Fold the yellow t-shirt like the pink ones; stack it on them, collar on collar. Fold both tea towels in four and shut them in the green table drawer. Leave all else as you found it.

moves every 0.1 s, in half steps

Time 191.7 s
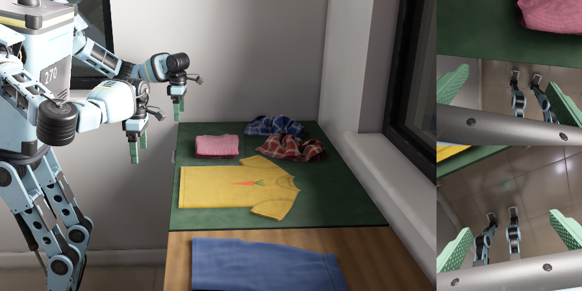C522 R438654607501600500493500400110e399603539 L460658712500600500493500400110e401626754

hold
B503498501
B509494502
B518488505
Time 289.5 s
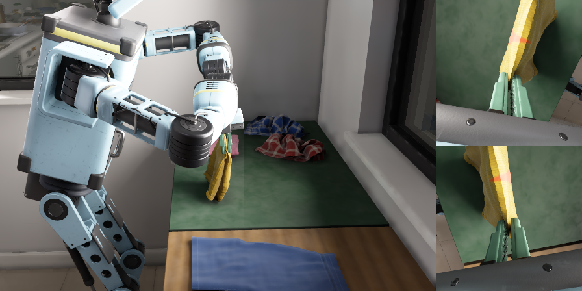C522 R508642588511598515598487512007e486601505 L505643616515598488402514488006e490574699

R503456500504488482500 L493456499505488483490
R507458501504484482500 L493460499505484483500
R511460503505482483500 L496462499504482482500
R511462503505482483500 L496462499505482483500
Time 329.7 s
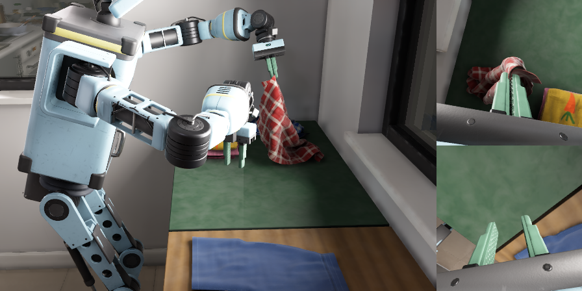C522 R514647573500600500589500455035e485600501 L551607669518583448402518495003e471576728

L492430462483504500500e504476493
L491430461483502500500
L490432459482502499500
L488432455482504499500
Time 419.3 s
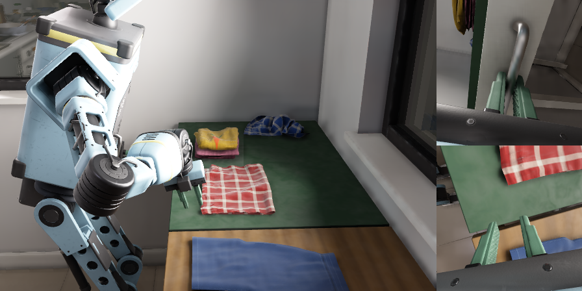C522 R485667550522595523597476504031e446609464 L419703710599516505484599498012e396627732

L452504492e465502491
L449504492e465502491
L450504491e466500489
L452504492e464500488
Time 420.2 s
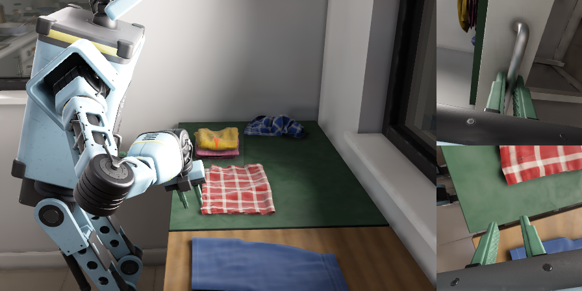C522 R485667550522595523597476504031e446609464 L408703709599516505484599498012e385627729

L476504493502500507500
L467506493
L459504494500500508500
L459504494500500508500
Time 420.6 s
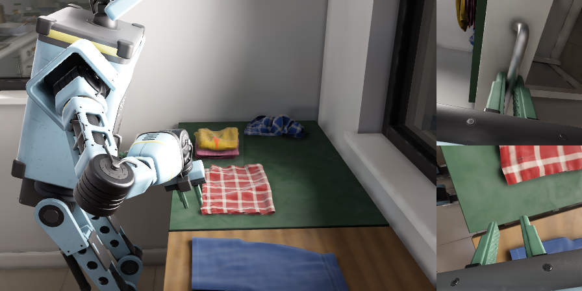C522 R485668550522595523597476504031e446609464 L404703709598519505482598498012e384627729

L459504494500500508500e477494495
L460504495500502508500e474492495
L459504496500502508500
L460504495500500508500
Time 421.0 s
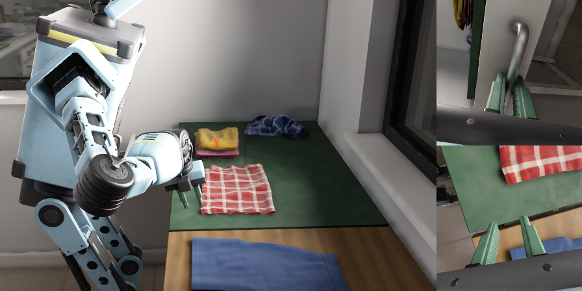C522 R485667550522595523597476504031e446609464 L398703708597522505478598498012e380626728

L470504496502500507500
hold
hold
L476504496
L467504496502500507500
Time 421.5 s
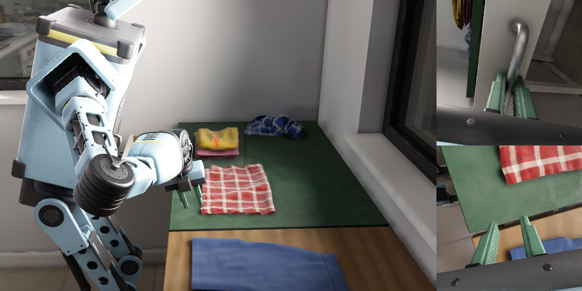C522 R485668550522595523597476504031e446609464 L396703708597523505477597498012e379626727

L462504496502500510500
L462504496502500510500
L462504496500500508500
L465504496500500508500
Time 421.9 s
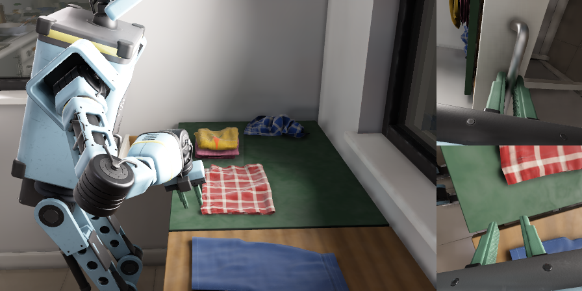C522 R485668550522595523597476504031e446609464 L391703708596526505474596498012e378625727

L472504498502500507500
L480504497
hold
hold
L477504497502500507500
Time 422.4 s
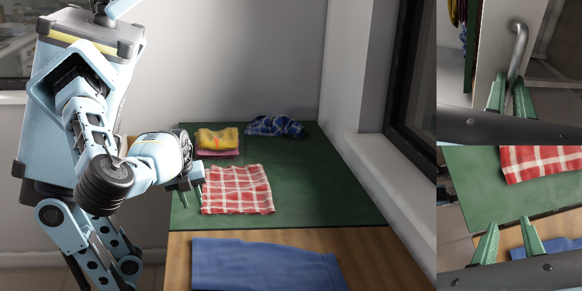C522 R485667550522595523597476504031e446609464 L390703708596528505473596498012e377625726

L470504496
L466504498500500508500
L467506496500500508500
L466506498502500510500
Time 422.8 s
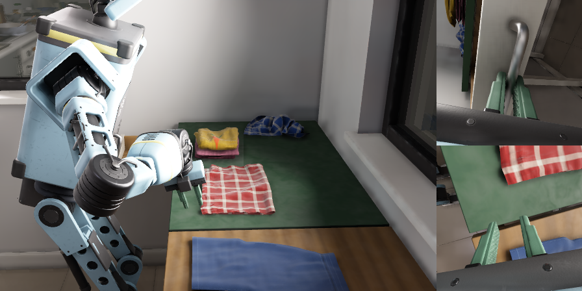C522 R485667550522595523597476504031e446609464 L386703708595530505470595498012e376625726

L467506496
L475506498502500507500
hold
hold
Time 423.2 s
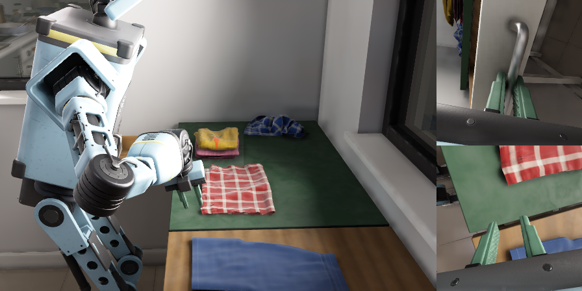C522 R485668550522595523597476504031e446609464 L383703708595532505468595498012e375625726

hold
L490504499501500504510
L493504499501500504522
L499504499
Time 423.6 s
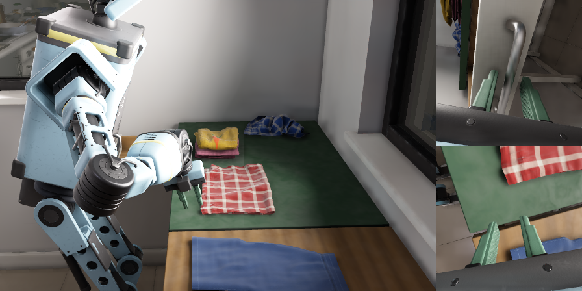C522 R485667550522595523597476504031e446609464 L382704707594533505467594498034e374625726

L501502499
L487494499501500504500
L470488499500500506500
L460486498499500507500
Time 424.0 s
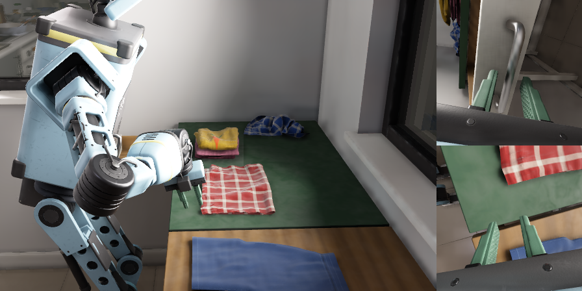C522 R485667550522595523597476504031e446609464 L379702707593536505464593498034e374624726

L458486498499500507500e477484497
L460486498499500507503e475478498
L463486498500500506500e472480495
L477492497
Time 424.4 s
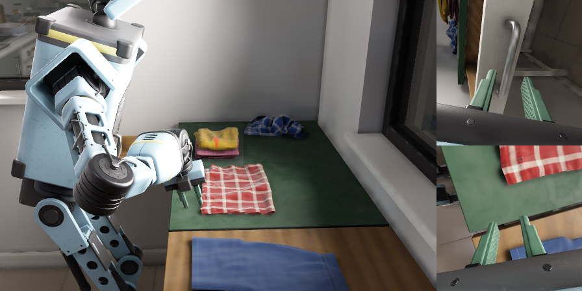C522 R485667550522595523597476504031e446609464 L371699707591540505460591498037e369620725

hold
hold
hold
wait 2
R514494503496490504503 L513464504500500511500
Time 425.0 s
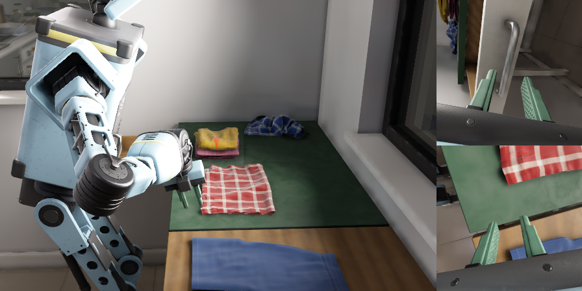C522 R485667550522595523597476504031e446609464 L370699707591540505460592498037e368619725

R527490507490482510500 L526432508499500521500
R524492507 L521446507499502516500e549450550
R511498503499496504500 L510478501e533496518
R499500499 L500496500500500500500e520516503
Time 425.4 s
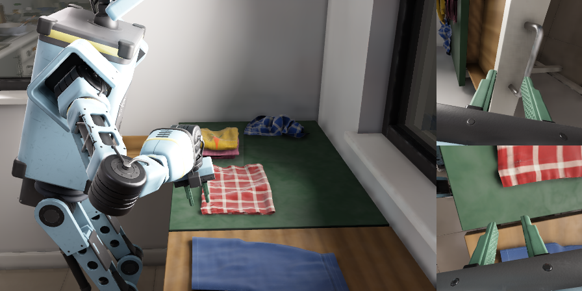C522 R489666551516597521597481513034e451610467 L374689708587550505451587498037e377611734

Le517518500
Le516520498
Le516520498
Le516518498
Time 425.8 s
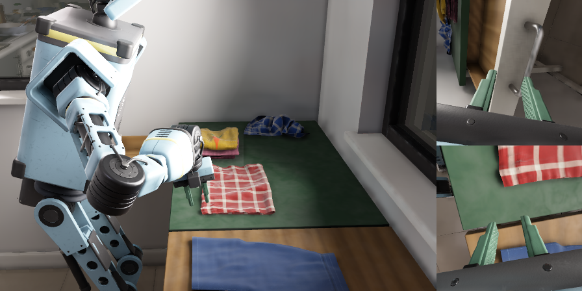C522 R489666551516596521597481513034e451610467 L374689708587549505451587498037e381614734

Le517520497
R500498500499500499503 Le520520497
R511498503496492504500 L517488503499500507500e534496514
R528492508490480510500 L543466505499500521500e554444542
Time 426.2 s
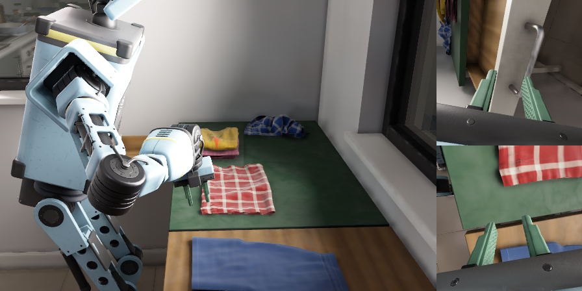C522 R489666551514597520597482515037e452611468 L375688708586551504449586497037e386617735

R540488511490476510500 L569462506499500527500
R538488512492478509500 L588476504499500527500
R531490508494482506500 L598490503497500523500
R527490507496484504500 L598494503497500520500
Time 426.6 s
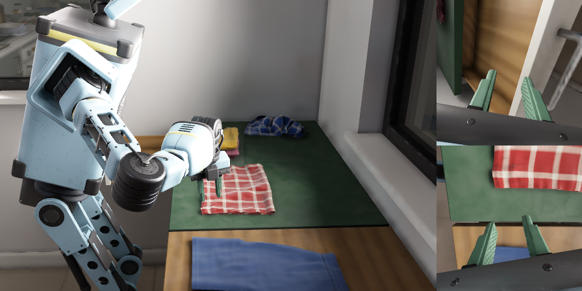C522 R497663553505599515594490532037e461612474 L393683709574567504433574497037e398596745

R527494507496486504500 L599496501499500518500
R524494507496486504500 L599498501499500518500
R521494507496486504500 L600498503497500517500
R520496508496486504500 L599498501497500517500
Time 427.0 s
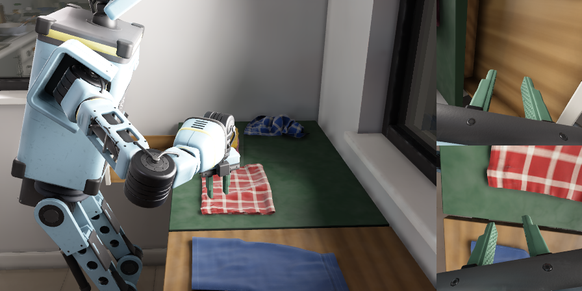C522 R503662555500599513590494542037e467612478 L415683710565576504424565496037e403578746

R523496508494486503500 L599496499497500517500
R524496510494486503500 L599496499497500520500
R526498511496486504500 L593492499497500520500
R527500512497484503500 L582488496497498517500
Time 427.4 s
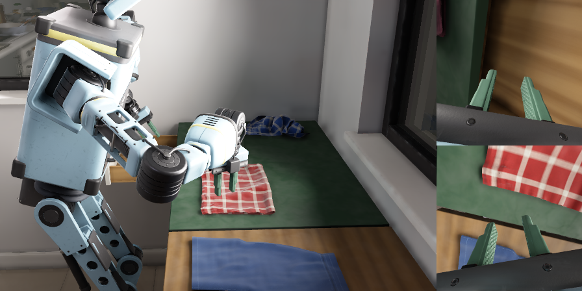C522 R508661557496600509585499552037e472612484 L436682710553585503416553496037e404568746

R527500515496482501500 L575484495497496517500
R527500518496482499500 L568476493496494518500
R527500518497482497500 L564466492496492518500
R526500519499482496500 L559460488496492518500
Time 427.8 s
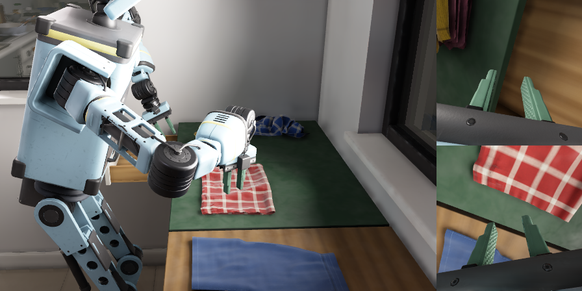C522 R513661560495600505578500563037e478612490 L452677708542591503410542491037e407563745

R527500524499482496500 L559456485496492516500
R529500525497480497500 L559452482496492516500e523482494
R529500528497480497500 L559448477495492517500
R529500531497480497500 L559448471496492518500
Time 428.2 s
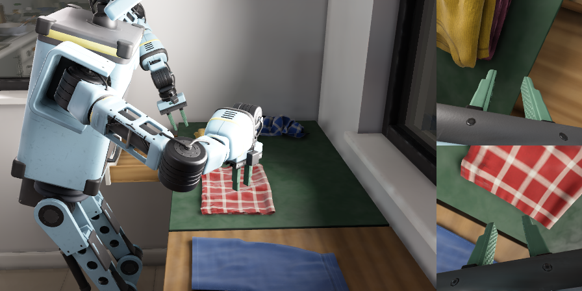C522 R519661566497600503568500574037e483612497 L464666704530595502406530485037e412558743

R524500527497482497500 L549458472496492516500e517524505
R517500520500486497500 L532476478496494513500e503546511
R512500517500490497500 L524486481497496509500e495562514
R512500514499492499500 L521490481499496507500e492584514
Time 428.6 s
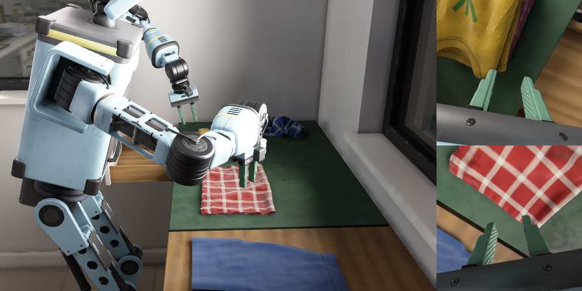C522 R524661570499600501559500581037e486611502 L473660700520598502404520480037e414567745

R512500514499490499500 L522490483497496509500e485604510
R512498514499490499500 L524488487497496509500
R513500515499490499500 L525490483497494506500
R514502520500486500500 L528496468497486506500
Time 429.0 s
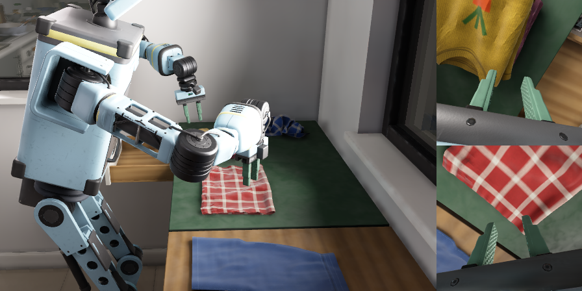C522 R526661573499600500553501585037e488611506 L477658696515599500404514476037e411595746

R517502525501484499500 L536500457497478503500
R519504529501482499500 L543500444499472501500
R520506534500480500500 L546502430497468503500e588584446
R522508535500478500500 L547500414497468503500e602552446
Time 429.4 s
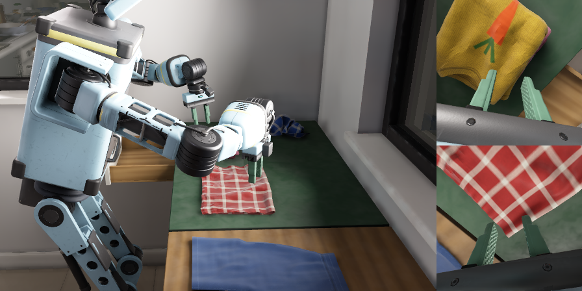C522 R530662580499600500541500591037e491610513 L486658684512599501410511458037e425621735

R522508535500478500500 L544500409497468503500e605528449
R519510535500478500500 L540498405496466501500e601514450
R513512535500478500500 L533500403494466503500e595504448
R512506534501478499500 L527498403496466501500e588494446
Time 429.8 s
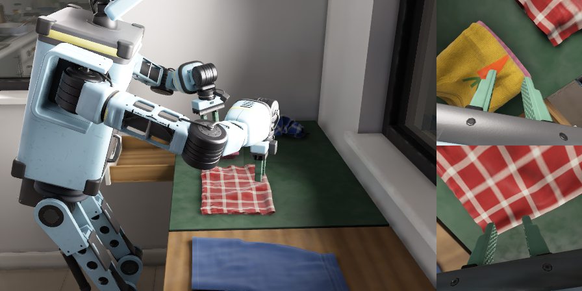C522 R534664587499600499525501597037e493610522 L495658663510600501423508437037e447625724

R509508534501480499500 L517500405496462501500e581488448
R505510532500484500500 L510504409496462501500e571486449
R503508531500486500500 L506506414494462500500e563488450
R502506530501488499500 L504510415496462499500e554488447
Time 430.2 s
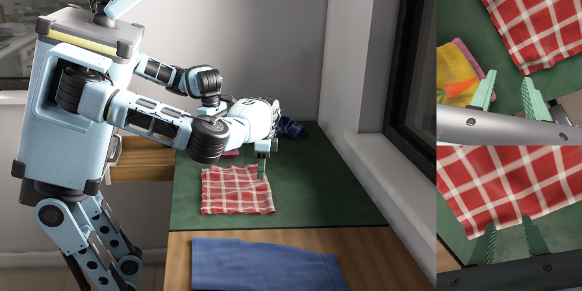C522 R536665594499600500512500599037e495609529 L498658644509600501443506418037e463622712

R500510528501490499500 L502516415496460499500e552490444
R502508527500490500500 L500516417496460499500e547490443
R499510527500490500500 L496522421494462500500e542494443
R502508527500490500500 L496524424494462497500e530508437
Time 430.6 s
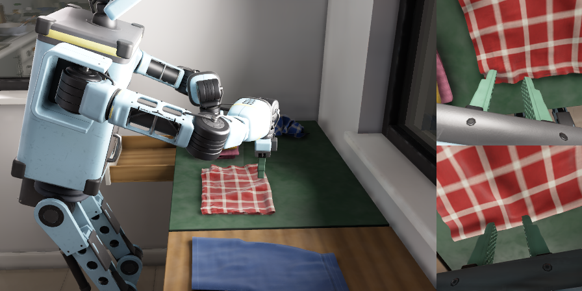C522 R536667600500600500504500600037e495610534 L497662626509600501469504405037e474620699

R500508525500490500500 L492528422496462499500e519526432
R500508523500490500500 L486530422496462499500e509534428
R499508521501490499500 L483530425496462499500e509524433
R499508518500492500500 L482526438496468499500e511508449
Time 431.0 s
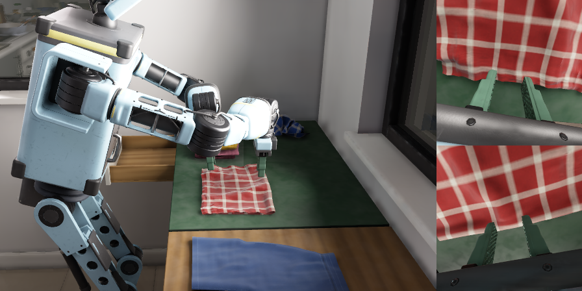C522 R536669606500600500496500600037e495610540 L495668609510599501498501400037e477625684

R499506510500496500500 L490514468499482499500e508500474
hold
hold
hold
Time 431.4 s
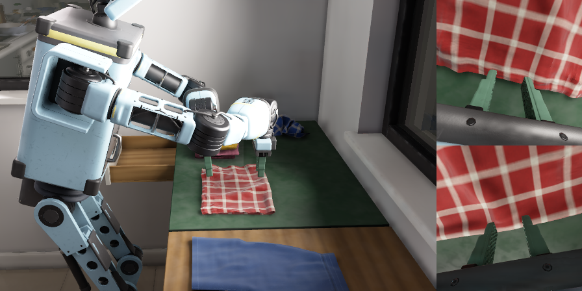C522 R536670607500600500495500600037e495610541 L493670605511599501506500400037e478625680

R503510503 L500512500499502501500
R503520506 L499526499499500504500
R502526507 L499532499500500506500
R503524506 L499530499500500506500
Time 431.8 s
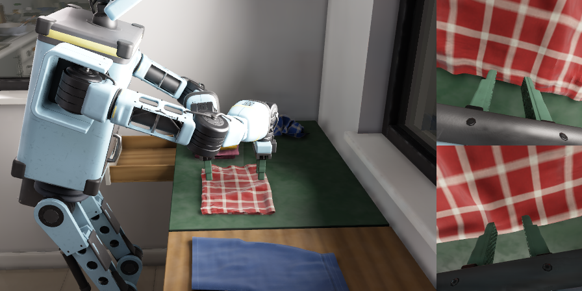C522 R536673608500600500494500600037e494612543 L493674605508600501505500400037e477627680

R503526503 L499530499
R503528503 L499530501500500503500
R501530501 L499530501
R500528500 L500530500499500501500
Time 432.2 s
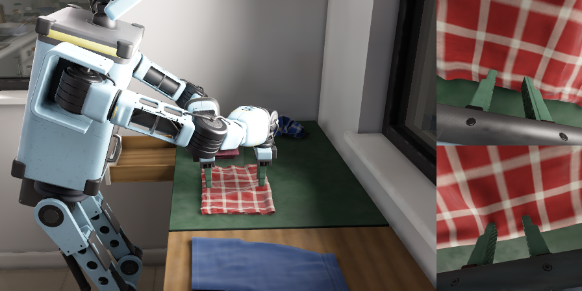C522 R536679609500600500494500600037e493614545 L493681605506600501505500400037e475630680

R500530500 L500530500
R500528500 L500526500
R500518500500500500497 L500516500
R500506500500500500509 L500512500500500500497
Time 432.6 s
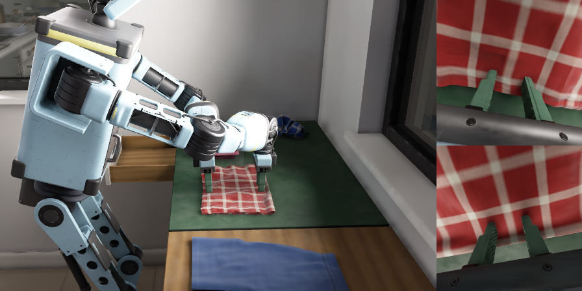C522 R536684609500600500495500600034e492616547 L493685604506600500505500400037e474631680

L500512500501500501509
hold
L500512503500500500500
hold
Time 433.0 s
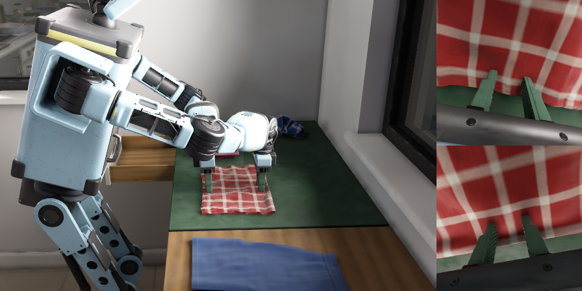C522 R536684609500600500495500600036e492616547 L493685604505600500505500400036e474631680

hold
R500504500500500500490 L500512503500500500490
R500504500500500500490 L500512503500500500490
R501504499499500501490 L500512503501500499490
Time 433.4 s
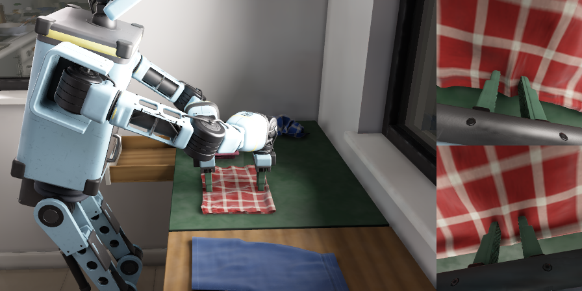C522 R536684609500600500495500600026e492616546 L493685604505600500505499400027e474631680

R501504499499500501490 L499512501501500499490
L499512501501500501490
hold
L500512503500500500503
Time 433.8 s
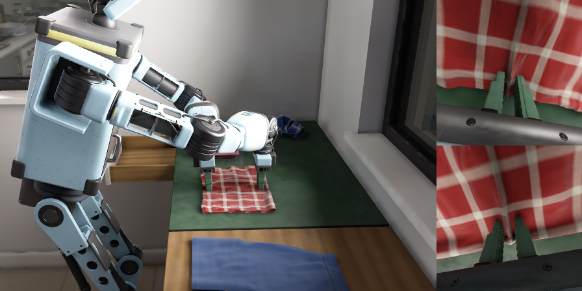C522 R536684609500600500494500600017e492616547 L493685604505600500505500400015e474631680

hold
hold
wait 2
R500504497500500500492 L500512503501500501491
R500504497500500500492 L500512503501500501491
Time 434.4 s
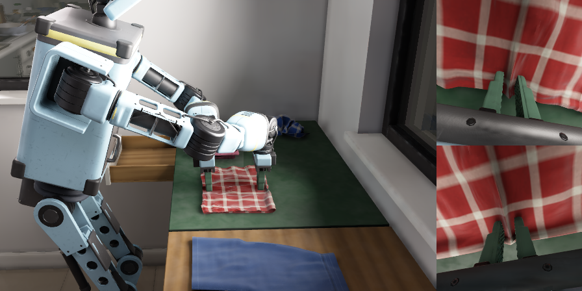C522 R536684609500600500494500600016e492616547 L493685604505600500505500400016e474631680

R501504499500500500492 L500512503500500500492
hold
R501504499499500501495
L499512501
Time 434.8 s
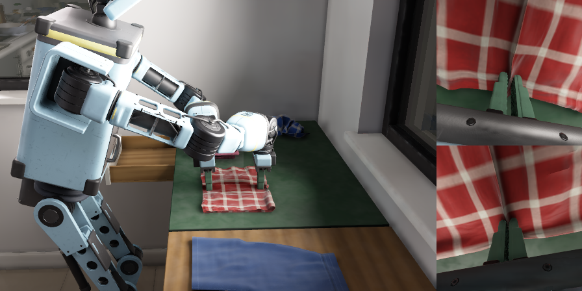C522 R536684609500600500494500600002e492616547 L493685604505600499505499400008e474631680

hold
hold
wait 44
R500486500 L499492501e506490500
R501466499 L499472501
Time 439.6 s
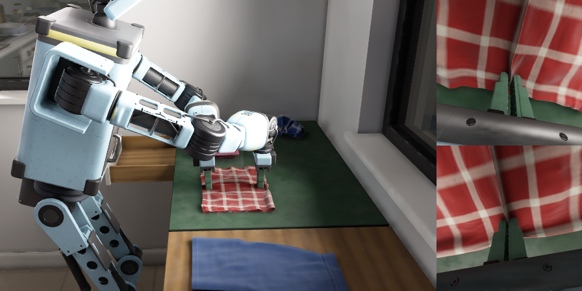C522 R536682609500600499494501600002e492616546 L493683605505600500505500400006e475631680

R503450500 L501456501501500499495
R499454499e511474486 L499454501
R499454499 L497452500
R501454499 L500452500
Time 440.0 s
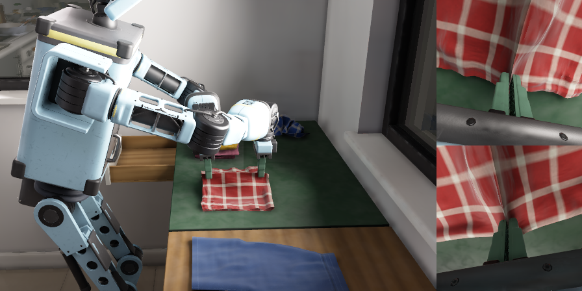C522 R536671608500600499494501600002e494610544 L493673605506600500505500400004e477627681

R501454501 L500454500
R500454500 L500452500e520466500
R500452500 L499454499e527452504
R500454497 L500454500e527446504
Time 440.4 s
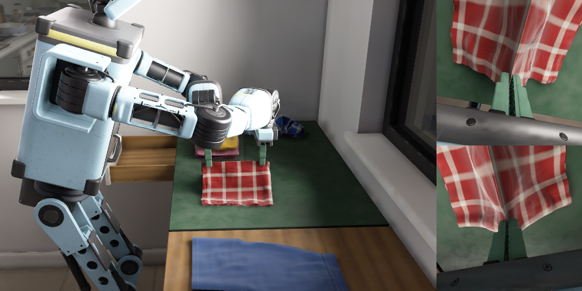C522 R537662608500600500494500600002e496606542 L493664605506600500505500400004e481620681

R500456497 L499454501e526448505
R500454500 L499454501499500499500e523444505
R499454501 L499454501500500497500e521446504
R501452501 L500452500501500496500e516454501
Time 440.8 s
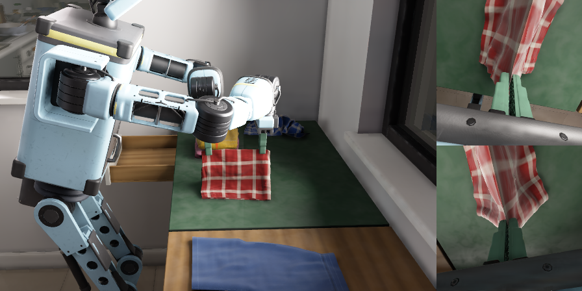C522 R536651608500600500495500600002e497601541 L493652605508600500505500400004e486608682

R501456499 L500456500501500496500e514454500
R500454500 L500454500500500494500e513448501
R500456500 L499454501e511452503
R500454500 L499452501500500497500e510450501
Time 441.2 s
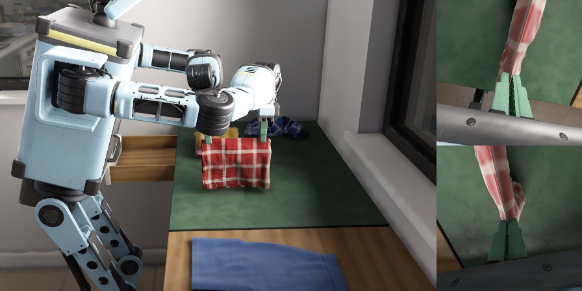C522 R537641608500600499495501600002e498596541 L493642605511599501505500400004e489598682

R500454500 L499454501501500496500e508446500
R501456499 L497456500501500496500e506454500
R501474499 L499474499e503476500
L500492500e501496501
